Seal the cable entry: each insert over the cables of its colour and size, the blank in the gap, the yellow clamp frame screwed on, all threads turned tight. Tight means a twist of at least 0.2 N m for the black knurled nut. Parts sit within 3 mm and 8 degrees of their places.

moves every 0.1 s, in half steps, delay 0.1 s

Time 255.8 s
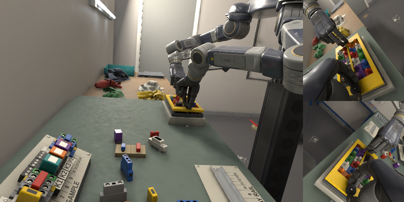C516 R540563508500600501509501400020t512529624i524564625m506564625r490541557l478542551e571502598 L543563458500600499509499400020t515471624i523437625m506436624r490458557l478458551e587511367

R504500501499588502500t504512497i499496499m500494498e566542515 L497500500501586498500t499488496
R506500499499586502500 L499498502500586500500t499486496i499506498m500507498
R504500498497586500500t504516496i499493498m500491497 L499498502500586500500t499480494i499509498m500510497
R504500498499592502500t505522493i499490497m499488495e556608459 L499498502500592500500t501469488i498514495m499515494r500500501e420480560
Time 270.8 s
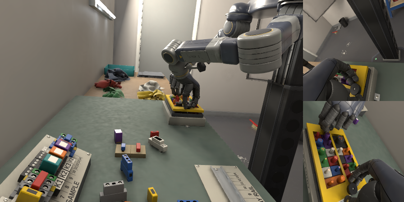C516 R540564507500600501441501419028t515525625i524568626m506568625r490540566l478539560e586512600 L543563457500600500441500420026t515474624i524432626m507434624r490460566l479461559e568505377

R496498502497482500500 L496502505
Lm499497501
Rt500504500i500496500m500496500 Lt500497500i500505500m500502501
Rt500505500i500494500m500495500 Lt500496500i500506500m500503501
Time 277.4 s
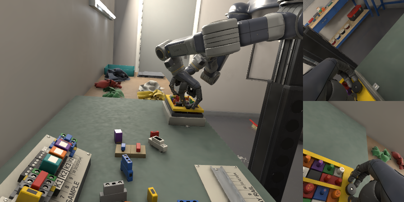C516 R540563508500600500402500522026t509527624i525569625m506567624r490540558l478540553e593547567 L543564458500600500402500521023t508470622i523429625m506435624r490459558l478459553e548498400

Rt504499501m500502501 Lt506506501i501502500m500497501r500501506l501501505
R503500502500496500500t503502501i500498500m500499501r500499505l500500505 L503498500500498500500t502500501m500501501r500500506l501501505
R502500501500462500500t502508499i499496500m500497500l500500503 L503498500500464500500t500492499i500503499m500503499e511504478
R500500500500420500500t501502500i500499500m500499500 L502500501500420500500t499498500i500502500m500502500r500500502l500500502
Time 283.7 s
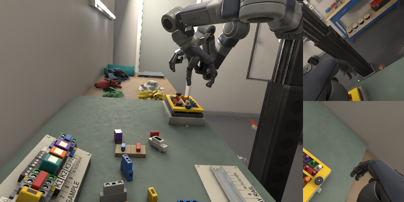C516 R541537525500600500401500487060t515509624i524584625m507584625r490540566l479539559e592542577 L546537441500600500401500487059t515490625i524416626m507416625r490460566l478461559e560477379

hold
hold
hold
hold
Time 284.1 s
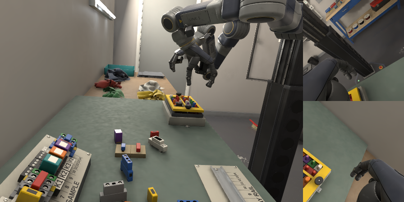C516 R541537525500600500401500487060t515509624i524584625m507584625r490540566l479539559e592542577 L546537441500600500401500487059t515490625i524416626m507416625r490460566l478461559e560477379

done
